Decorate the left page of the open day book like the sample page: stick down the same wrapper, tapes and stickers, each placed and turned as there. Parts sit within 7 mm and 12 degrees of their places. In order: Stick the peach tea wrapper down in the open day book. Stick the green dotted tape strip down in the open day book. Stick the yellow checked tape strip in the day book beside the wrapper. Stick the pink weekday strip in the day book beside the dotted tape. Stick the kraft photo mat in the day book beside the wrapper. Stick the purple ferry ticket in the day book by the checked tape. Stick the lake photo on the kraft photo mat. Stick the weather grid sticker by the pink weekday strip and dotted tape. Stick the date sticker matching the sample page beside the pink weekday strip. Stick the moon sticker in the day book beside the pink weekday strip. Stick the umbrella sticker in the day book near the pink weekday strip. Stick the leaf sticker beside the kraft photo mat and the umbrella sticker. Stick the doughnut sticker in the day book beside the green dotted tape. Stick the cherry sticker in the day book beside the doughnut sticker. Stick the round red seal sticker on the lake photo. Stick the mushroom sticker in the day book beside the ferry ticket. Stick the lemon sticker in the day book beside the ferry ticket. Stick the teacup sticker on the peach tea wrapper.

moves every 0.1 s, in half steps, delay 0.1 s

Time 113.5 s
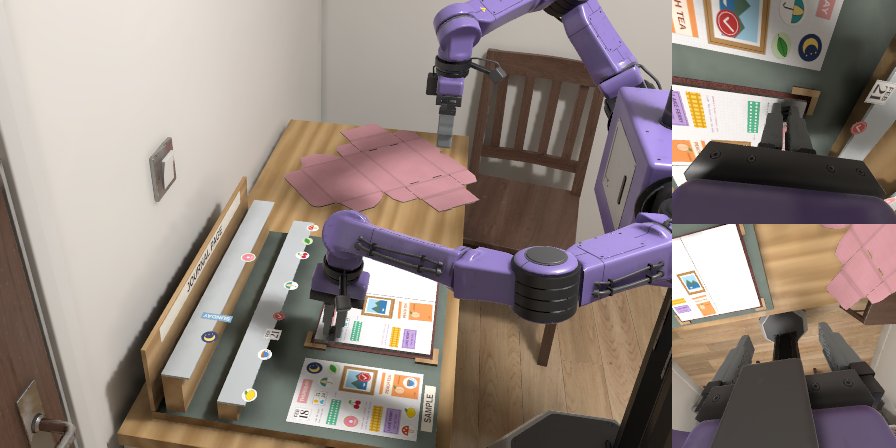C533 R558660578500600500518500598094e622601633 L503720496494600501402494518011e574652448

L500514500497500484500
hold
L498506499
hold
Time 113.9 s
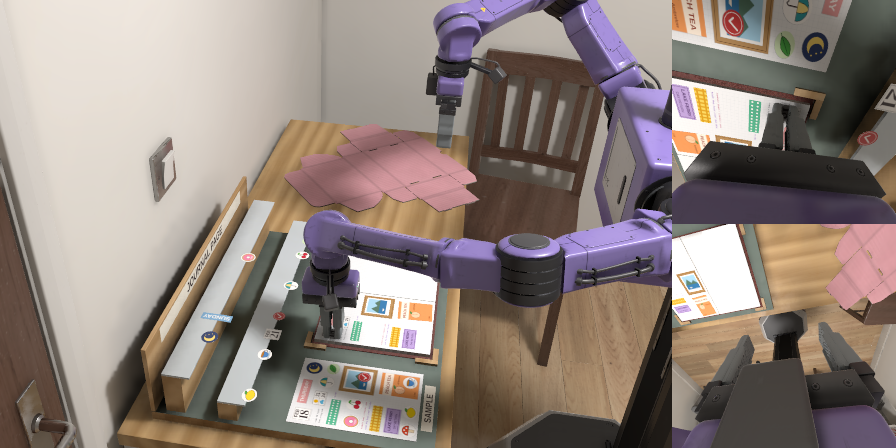C533 R558660578500600500518500598094e622601633 L503722496506600499402506518009e571653455

L500500500
L500496500
L500492500
L501492498500500500506
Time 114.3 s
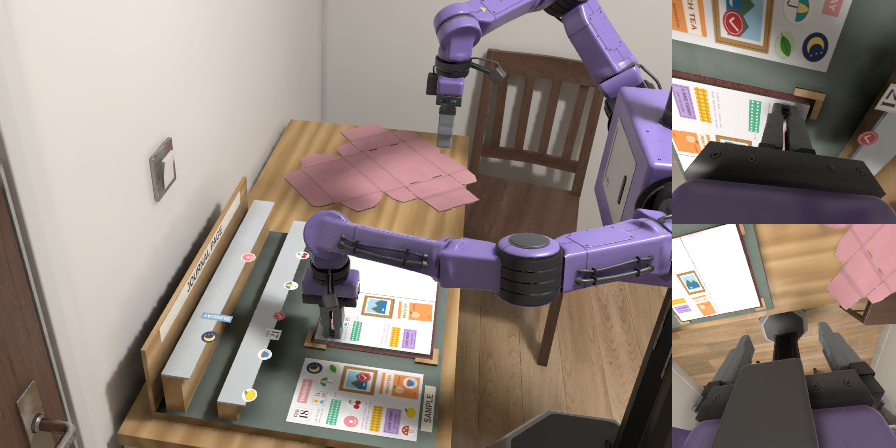C533 R558660578500600500518500598094e622601633 L503722496506600498402506518010e571652455

L507492498
L511496497499500497500
L511500499
L504506499
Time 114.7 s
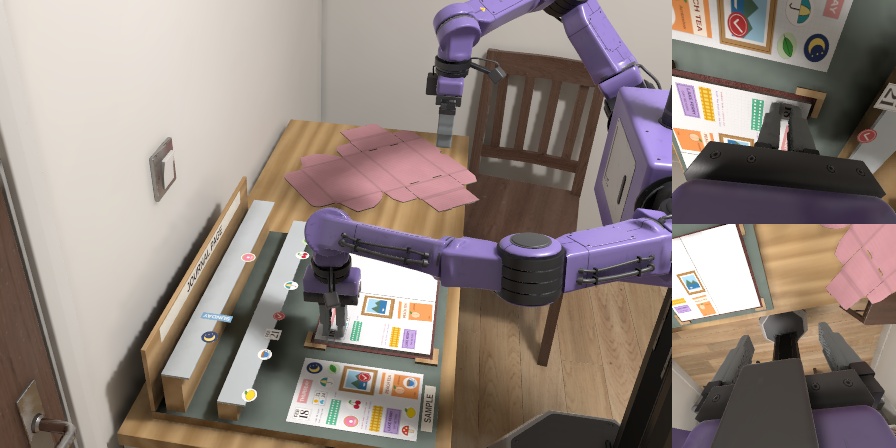C533 R558660578500600500518500598094e622601633 L504720496506600498402506518016e572652454

L502510501
L500510500
L500508500
L500502500
